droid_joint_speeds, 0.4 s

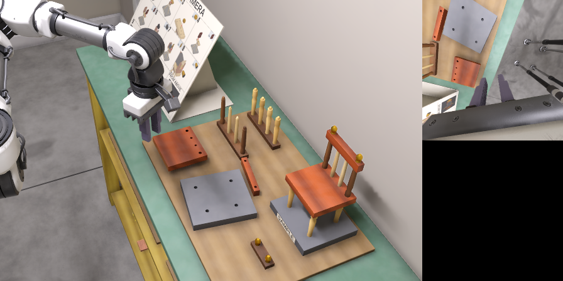R joints -81 109 74 129 -115 -89 8, 580 66 209, 0 0 -100, -86 -51 0, 25. Torso joints 614. Base. Camera 323 -761 1020, 32 64 -70, 90 -43 2

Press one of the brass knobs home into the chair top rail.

[0.57, -0.12, 0.21, -0.05, 0.33, 0.34, -1.07, 0.78, -0.001, 0.000, 0.000, 0.000]
